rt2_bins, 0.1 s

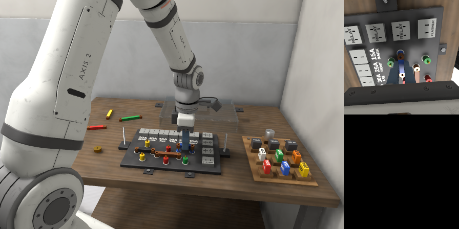R 512 -50 38, 0 1 -100, -93 -36 0, 11. Base. Camera -94 -317 458, 80 42 -43, 47 -88 1

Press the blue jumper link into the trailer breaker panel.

0 128 128 125 128 128 128 255 128 128 128
